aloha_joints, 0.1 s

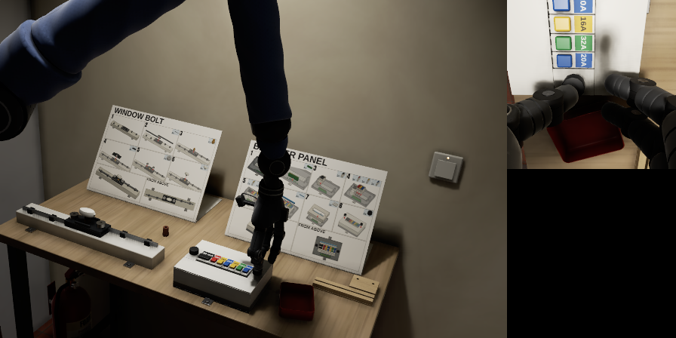R joints 11 133 -83 122 -16 11 125, 132 -812 104, 0 0 -100, 83 -55 0, 24, tips 0 -25 177, 15 22 178, -15 21 178. Torso joints 759. Base. Camera -966 -582 829, 90 -15 -40, -12 -99 9
[0.196, 2.322, -1.448, 2.129, -0.287, 0.196, 2.182, 0.16, 0.000, -0.025, 0.177, 0.015, 0.022, 0.178, -0.015, 0.021, 0.178, 0.759, 0.000, 0.000, 0.000]

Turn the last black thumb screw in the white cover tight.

[0.200, 2.330, -1.453, 2.140, -0.281, 0.187, 2.173, 0.19, 0.000, -0.030, 0.179, 0.015, 0.022, 0.178, -0.015, 0.021, 0.179, 0.758, 0.000, 0.000, 0.000]
